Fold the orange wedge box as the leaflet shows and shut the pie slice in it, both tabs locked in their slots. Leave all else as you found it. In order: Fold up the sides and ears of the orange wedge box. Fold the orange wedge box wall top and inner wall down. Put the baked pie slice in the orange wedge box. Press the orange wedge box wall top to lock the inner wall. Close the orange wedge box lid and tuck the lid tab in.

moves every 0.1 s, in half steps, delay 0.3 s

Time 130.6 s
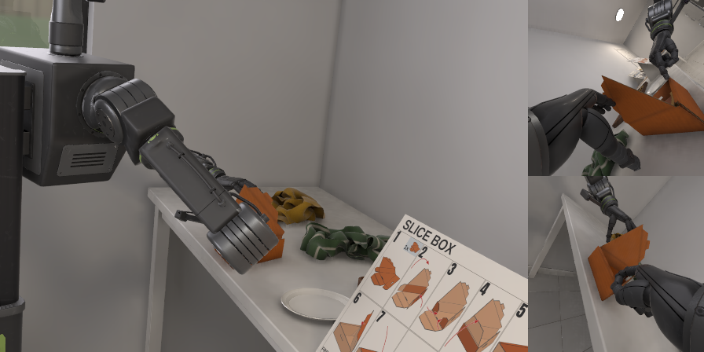C513 R489639642510597524537474589000t528566580i524592602m505534553r492532549l481532546e495595538 L497628695555574461452566557081t513511603i517411604m503411605r489410602l477412585e398580714

L504494458503516516500t500496501i501501500m500502500r500502500
R498502500 L504500456505518518500t500494501i501499500r500503500l500502501
Ri500498501 L506502458507518520500t500492502i501500500m500501500r500504500l500503502
L506506458509518518500t500493501i501500500m500501500
L506508460511516519500t500496501r500503500l500502501
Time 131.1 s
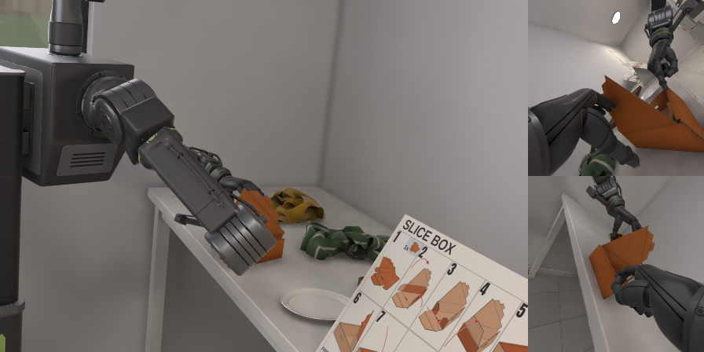C513 R489640642510596525537474589000t528566580i524593601m505534553r492532549l481532546e495595538 L498627687546578457452562561079t513507604i517417606m503414605r489413602l477414587e402577713

Ri500497501 L504514462513516517500t500497500m500501500l500502501
L504518464517516517500i501500500m500501500r500502500
L503524468523516519500
L503528472529514519500t500499500i501501500m500501500
R498498498 L503526478529512517500t500499500m500502500
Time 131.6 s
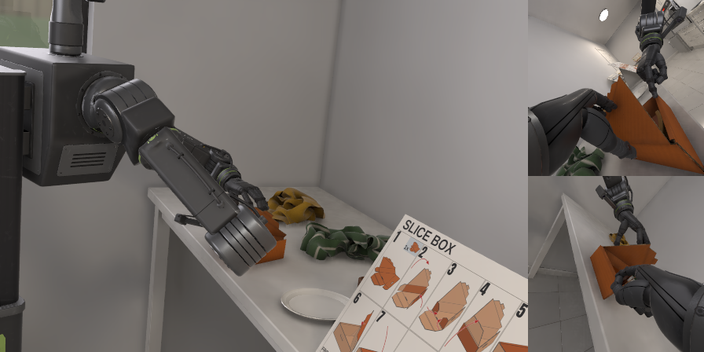C513 R489640642510596525537473589000t528566580i524593602m505534553r492532549l481532546e495595538 L499629679530586458452551571070t513498606i517417606m503415605r489418602l476418589e411572710

R498494500 L503522486525510515500r500501500l500501500
R498488500i499497501 L500518492521508513500t501497500i500501500r500502500
R498482498498498500500 L502514496520508511500l500501500
R499478484498490500500 L500514496520508509500i500502500m500501500
R501478470500478500500i500501500 L502510498518510509500t501497500r500501500l500501501
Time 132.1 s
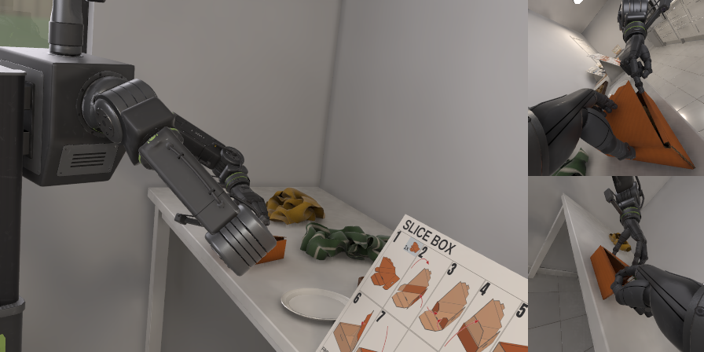C513 R489639642510596524537474589000t528566580i524592602m505534553r492532549l481532546e495595538 L499635675515595472454532583069t512499605i518417606m503417605r489420602l477420590e419567706

R512482456498466500500i501502499 Li500502500m500502500
R524488451498456500500 Lt501497500i500502500r500502500
R540492452498452500500 Li500503500m500503500l500502501
R550494456498454502500 L498504500502500500500t500497500r500502500
R557494471498468508500
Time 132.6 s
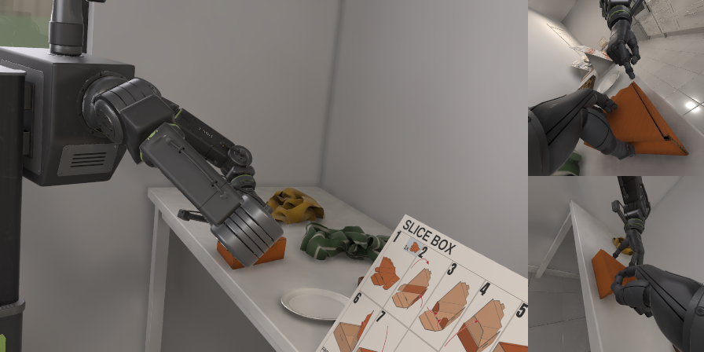C513 R490636638507597524525475593000t528566580i524591602m505534553r492532549l481532546e499584532 L500637675508598482457519588066t512497605i518419606m503417605r489422602l476421590e423565702

R560492491495484514500 Lt500498500i500501500m500503501
R563494517493502522500 Lt500499500r500501500l501501500
R566496539489516530500
R566498555486524533500e531508563 Lt501500500m500502501
R563498559484526533500
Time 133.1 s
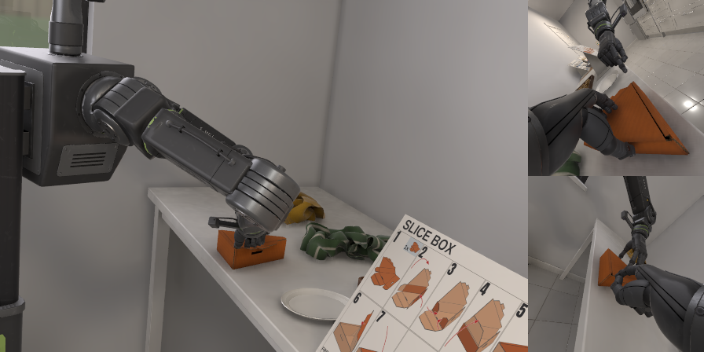C513 R500635631497597522503478597000t528566580i524592602m505534553r492532549l481532546e504571530 L500637675508598483457519588066t512497605i518420605m503417604r490424602l476422591e423565702

R544496544489520524500 Li500501500
Li500500501
Li500500501
R500498502 Lt500501500
Lt500499500i500501500
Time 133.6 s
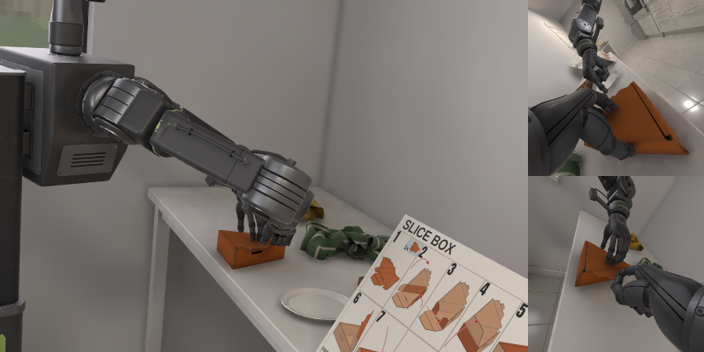C513 R512635641479596516520489597000t528566580i524592602m505534553r492532549l481532546e509572541 L500637675508598483457519588066t513497605i518420605m503417605r490424602l477423591e423565702

Lt500498500i500503499m500503500r500495500l499496499
R492500504496502498500 Lt500497501i500503500
R482502509490504494500 Lt500496500m500503501r500501500l500501501
R473502515486506491500 Lt500497500i500501500r500504500
R473504517486508491500 Lt500498500
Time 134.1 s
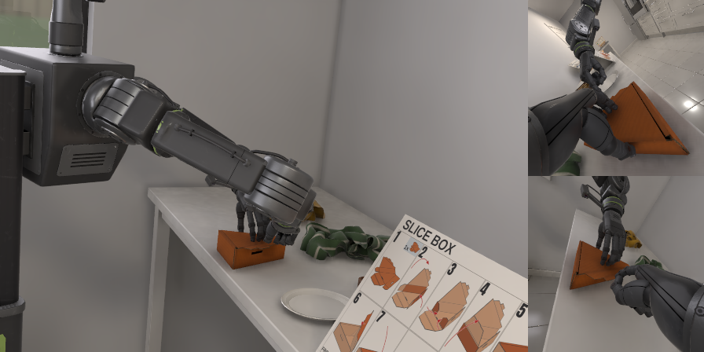C513 R513634641478596515522490597000t528566580i524592602m505534553r492532549l481532546e509572541 L500637675508598483457519588066t513497605i518420605m503418604r489421602l476420590e423565702

R479508513488508493500 Lt500499500
R488514507
R494518504500502500500 Lt500500499m500503501
R498518502508500502500 Li500500501
R498520500514500507500 Lr500501500l500501500
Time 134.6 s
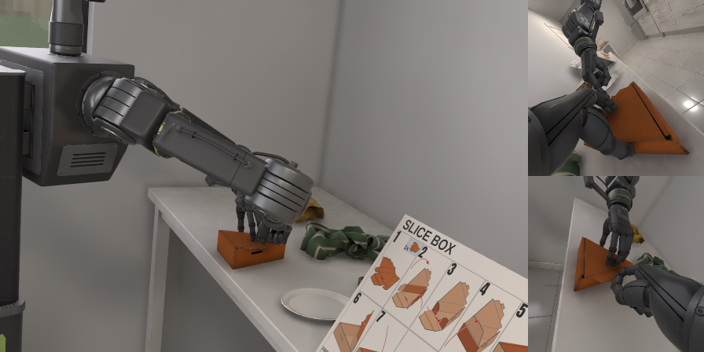C513 R509636644484598508526497597000t528566580i524592602m505534553r492532549l481532546e509574545 L500637675508598483457519588066t513497605i518420605m503417605r490424602l477423591e423565702

R498520500518500509500 Li500501500r500502500
R496522500520500511500i499499501
R496522502520500511500 Lm500503500
R494524502519500513500i499499501 Lt500499501i500501500l500501501
R494524504519500513500 Lm500503501
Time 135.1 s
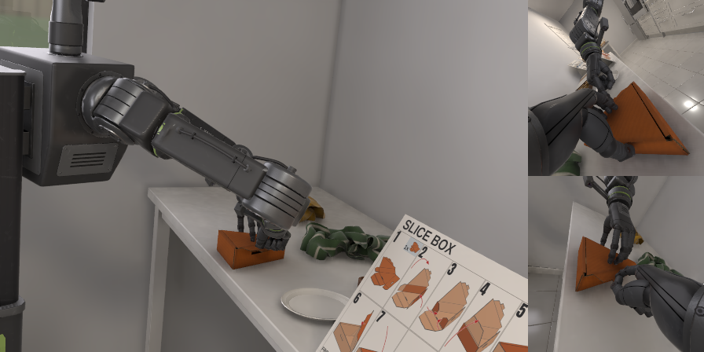C513 R508639644480597516526490596000t528566580i524592601m505534553r492532549l481532546e509576544 L500637675508598483457519588066t512497604i518420606m503418605r490426602l477424591e423565702

R494522508520500511500
R492520510516500509500i500499500
R489518512514500509500
R489516512512500507500
R489512512508500506500
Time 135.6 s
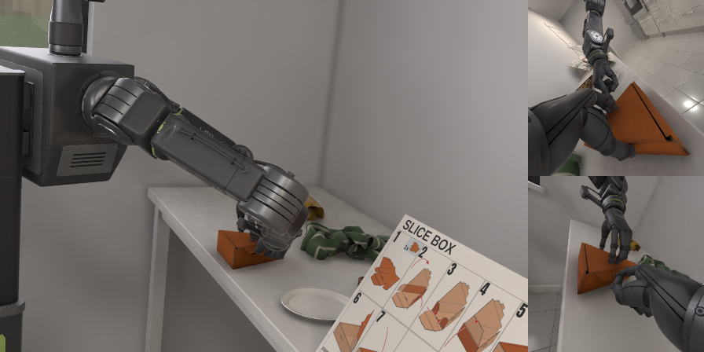C513 R507643645472591531528477593000t528566580i524592602m505534553r492532549l481532546e507578543 L500637675508598483457519588066t512498605i518421606m503418605r490426602l477425592e423565702

Re498512508
R496504504502500502500i502499500
R500504498
R504508494502498500500
R504512492502498502500i502499501 L496504500
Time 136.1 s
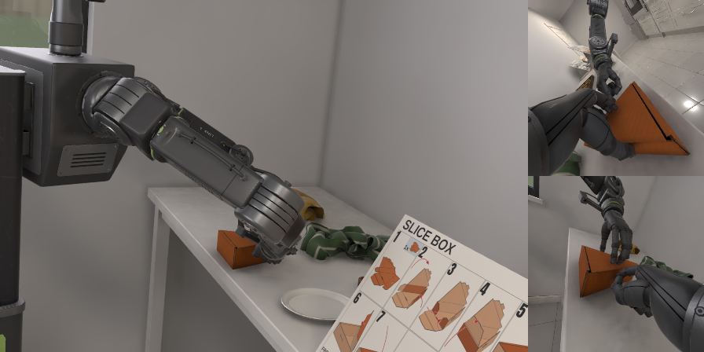C513 R506645647468587537529472592000t528566580i523592602m505534553r492532549l481532546e506582543 L500637675508598483457519588066t512497605i518421606m503418605r490426602l477425592e423565702

R502514494504500502500
R500516498504500502500i501500501
R498518500504500502500
R498518500504500502500i499500500
R496516502504500502500i499500500
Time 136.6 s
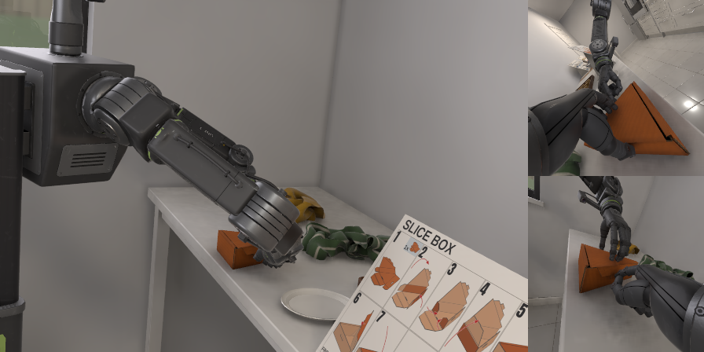C513 R507647646467586538529471591000t528566580i526593602m505534553r492532549l481532546e504585542 L500637675508598483457519588065t512497605i518421606m503418605r490426602l477425592e423565703

R496514504504500502500i499500500
R496510504504500502500i499501500
Ri500500499
Ri500501499
Ri501500499
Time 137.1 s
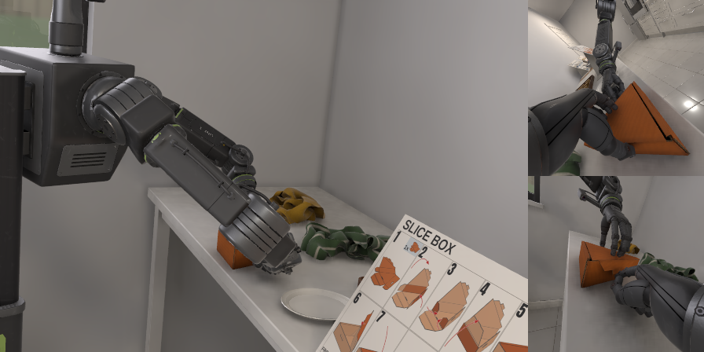C513 R507651646465584541529468590000t528566580i524592603m505534553r492532549l481532546e500591542 L500637675508598483457519588065t512497605i518421606m503418605r490426602l477425592e423565703

hold
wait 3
R496498504
hold
hold
R498498502
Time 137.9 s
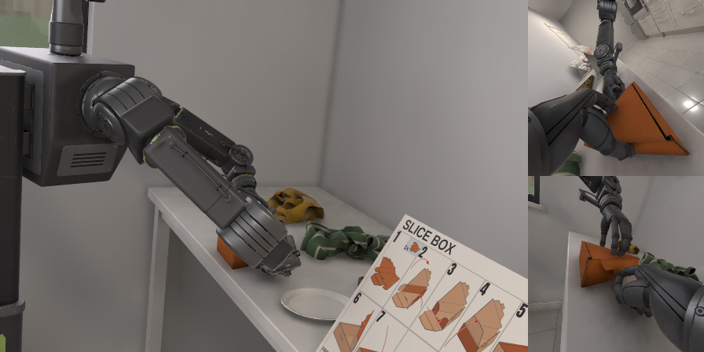C513 R507651646465584541530468590000t528566580i524591602m505534553r492532549l481532546e499592542 L500637675508598483457519588065t512497605i518421606m503418605r490426602l477425592e423565703

hold
Ri502502499
hold
R498500502502500500500
R496500502508500502500
R496498502510500504500
R496496502510500504500
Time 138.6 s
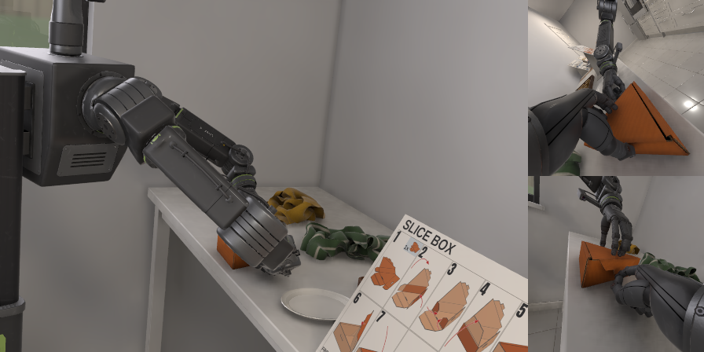C513 R507651647465584542530468590000t528566580i524590602m505534553r492532549l481532546e499592542 L500637675508598483457519588065t512497605i518421606m503418605r490426602l477425592e423565703

R496494502508500504500
hold
R498492500i503504499
R498492500
R498490500i504506498
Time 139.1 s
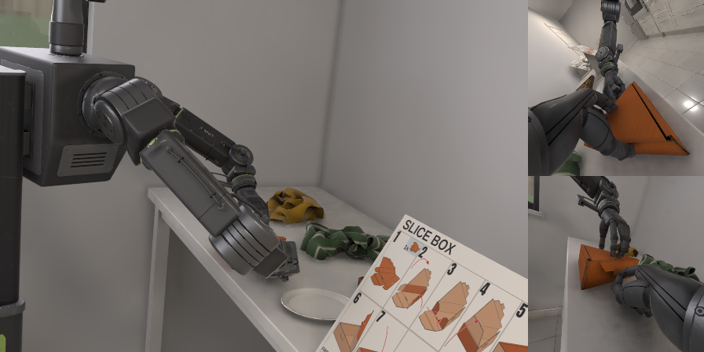C513 R507651647462580546531464588000t528566580i523588603m505534553r492532549l481532546e496596541 L500637675508598483457519588065t512497605i518421606m503418605r490426602l477425592e423565703

R498488500i505508497
R498486498
R498484500i505509497
Ri506510496
hold
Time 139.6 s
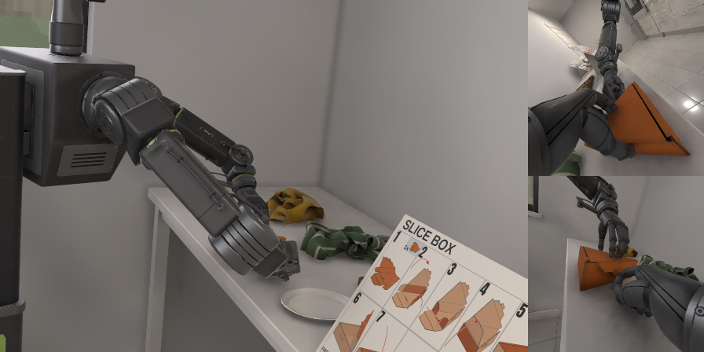C513 R507650647462580546532464588000t528566580i522588603m505534553r492532549l481532546e496595541 L500637675508598483457519588065t512498605i518421606m503419605r490426602l477425592e423564703

Ri505509496
Ri504508496
R496496502i504508496
Ri503509496
Ri503508496
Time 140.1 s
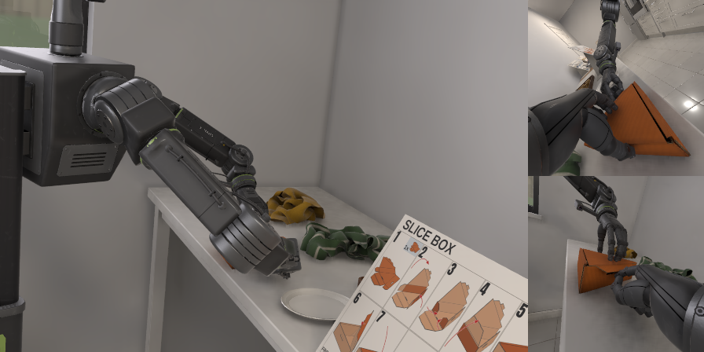C513 R507649646462580547531464588000t528566580i526593602m505534553r492532549l481532546e497595540 L500637675508598483457519588065t512498605i518421606m503419605r490426602l477425592e423565703

Ri502507496
hold
hold
Ri502505497
Ri501503498
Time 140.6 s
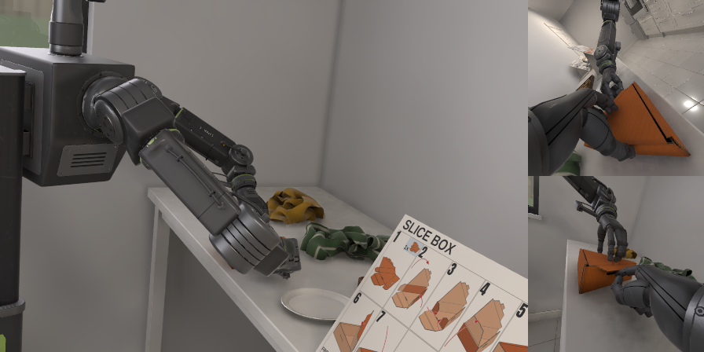C513 R507648646462580547532464588000t528566580i526596601m505534553r492532549l481532546e497595540 L500637675508598483457519588065t512499605i518422606m503420605r490426602l477425592e423565703

Ri501502499
Ri501501499
hold
Ri501500500
hold
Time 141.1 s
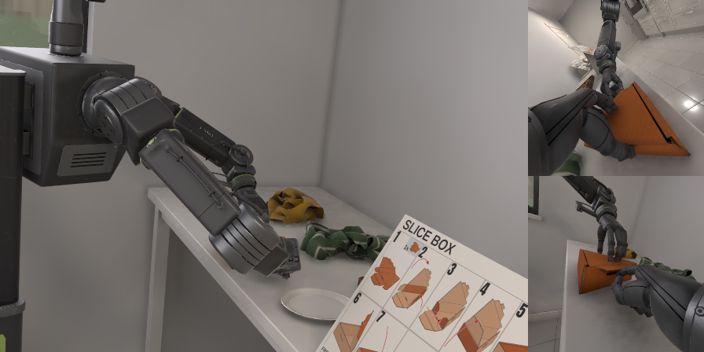C513 R507648646462580547532463588000t528566580i525596600m505534553r492532549l481532546e497595540 L500637675508598483457519588065t512499605i518422606m503420605r490426602l477425592e423565703

hold
Ri502500500
Ri502500500
Ri502499500
hold
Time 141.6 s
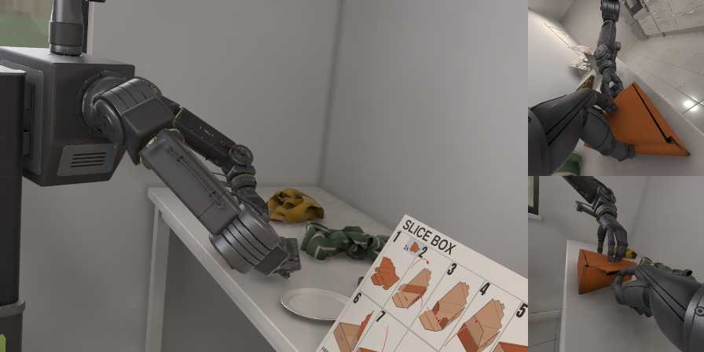C513 R507648647462580547532463588000t528566580i524594601m505534553r492532549l481532546e497595540 L500637675508598483457519588065t512499605i518422606m503420605r490426602l477425592e423565703

hold
hold
hold
R500498496490498494500
R502496492479500487500
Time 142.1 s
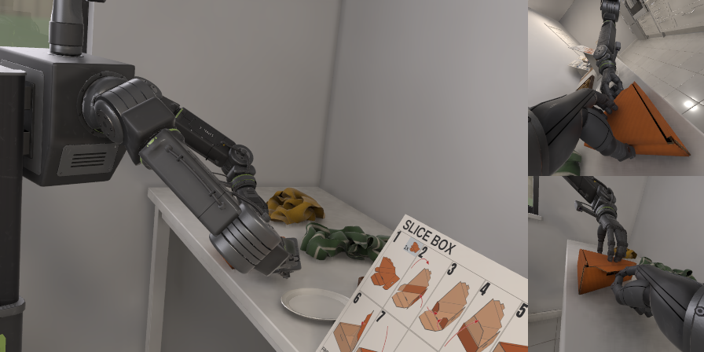C513 R507648647462580547532464588000t528566580i524593602m505534553r492532549l481532546e497595540 L500637675508598483457519588065t512498605i518422606m503420605r490426602l477425592e423564703

R505492488469500483500i503500500e567404521
R507486486467500480500e571388529
R509480484465500480500e553408526
R509474486465500480500e531438517
R509472488465500480500i499500500
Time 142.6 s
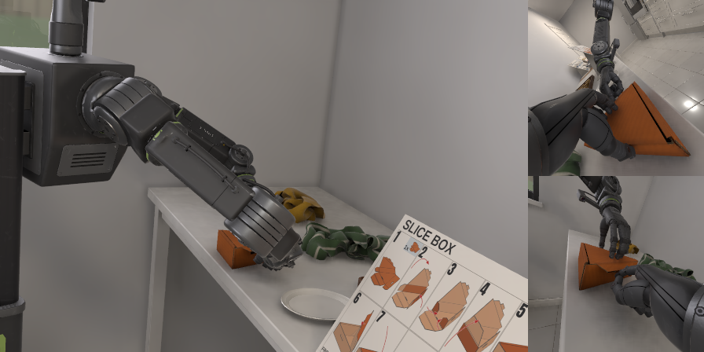C513 R508648645469588535529474592000t528566580i526592602m505534553r492532549l481532546e505582543 L500637675508598483457519588065t512498605i518422606m503419605r490426602l477425592e423565703

R508468492467502480500
R506466496469502481500i498500500
R504466498471500483500
R502476500479500487500
R500486500
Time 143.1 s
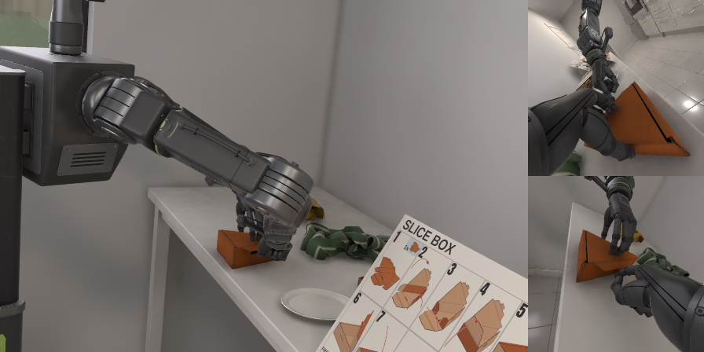C513 R510643642481597513527493596000t528566580i525592602m505534553r492532549l481532546e510573545 L500637675508598483457519588065t512498605i518421606m503419605r490426602l477425592e423564703

hold
hold
hold
R496490500 L496504500498500500500
R496482502 L496502502496500498500
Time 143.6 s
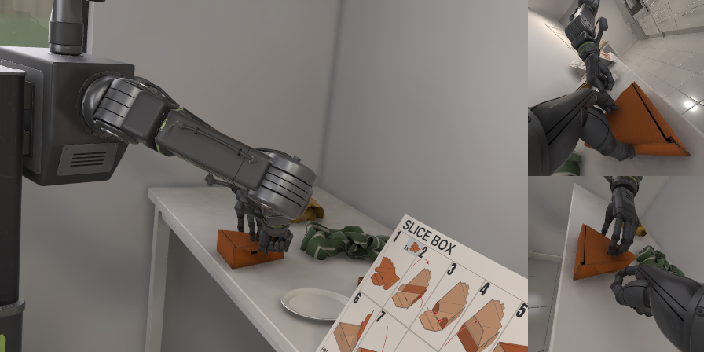C513 R511640642487599503527500596000t528566580i524592602m505534553r492532549l481532546e511572547 L500637675508598483457519588065t512498605i518421606m503419605r490426602l477425592e423564703

R496476502 L496500502492500496500m500502500
R494476504 L496500502490500496500
R492482506 L496498502490500496500
R490488508 L496496502490500496500
R490496510
R490502510502500500500
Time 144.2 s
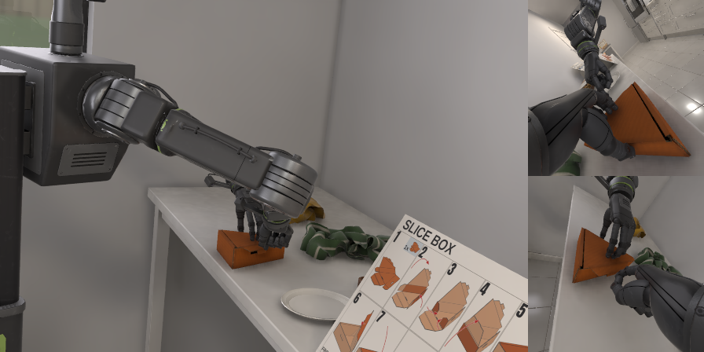C513 R510636642487599503527500596000t528566580i524592602m505534553r492532549l481532546e511571546 L500637675510597478458524588065t512498605i518421606m503420605r490426602l477425592e422567703

R492508506504500502500
R494512502506500502500
R494514502508500504500
R496516502508500504500
R496514502508500504500
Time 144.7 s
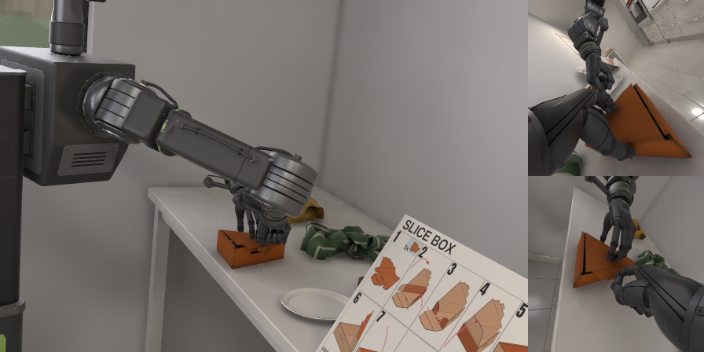C513 R509636644486599504527499596000t528566580i524592602m505534553r492532549l481532546e511572547 L500637675512596475459528587065t512498605i518421606m503420605r490426602l477425592e421568703

R494514502508500504500
R494512502508500504500 Lt501504500i500499500m500499501r500493500l500494498
R494512504508500504500
R494510504506500504500 Lm500499500r500495500l500495498
R492510504506500502500
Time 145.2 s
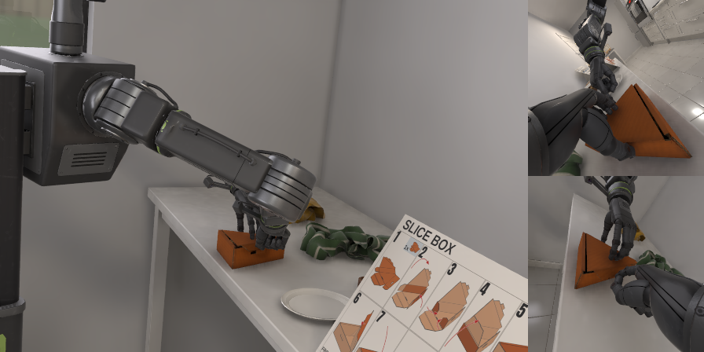C513 R508640644483598510527495596000t528566580i524592602m505534553r492532549l481532546e510574546 L500637675512596475458528587064t512498605i518421606m503421605r490426602l477425592e421568703

R492510506508500502500
R492510506508500502500 Lt500499500
R492506508
R492504506502500502500
R492502506 L498498500502500500500
